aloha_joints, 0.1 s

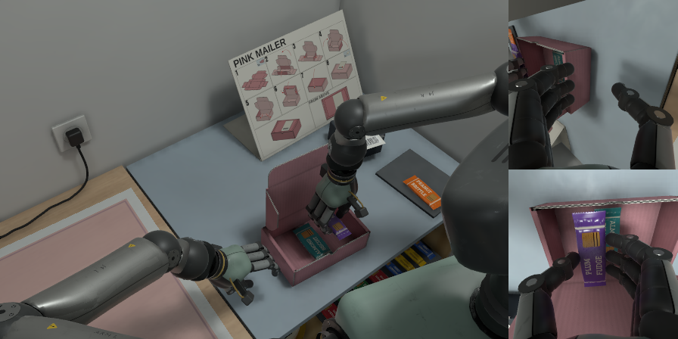R joints 95 23 -111 96 -69 3 61, 525 -96 109, 0 2 -100, -21 98 2, 31, tips 0 -26 145, 23 24 146, 0 23 146, -23 23 147. L joints 79 59 -109 116 -31 3 58, 456 114 87, 10 -63 -77, -10 76 -64, 47, tips 0 33 145, 23 -32 147, 0 -31 147, -23 -32 147. Torso joints 778. Base. Camera -78 323 1059, 63 -23 -74, -35 -94 0
[1.386, 1.029, -1.909, 2.021, -0.541, 0.047, 1.006, 0.37, 0.000, 0.033, 0.145, 0.023, -0.032, 0.147, 0.000, -0.031, 0.147, -0.023, -0.032, 0.147, 1.666, 0.394, -1.943, 1.668, -1.210, 0.057, 1.059, 0.25, 0.000, -0.026, 0.145, 0.023, 0.024, 0.146, 0.000, 0.023, 0.146, -0.023, 0.023, 0.147, 0.778, 0.000, 0.000, 0.000]

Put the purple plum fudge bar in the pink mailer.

[1.385, 1.026, -1.909, 2.020, -0.541, 0.046, 1.007, 0.38, 0.000, 0.034, 0.145, 0.023, -0.032, 0.147, 0.000, -0.031, 0.147, -0.023, -0.032, 0.147, 1.647, 0.330, -1.920, 1.645, -1.214, 0.048, 1.120, 0.13, 0.000, -0.019, 0.143, 0.023, 0.020, 0.145, 0.000, 0.019, 0.145, -0.023, 0.020, 0.146, 0.779, 0.000, 0.000, 0.000]
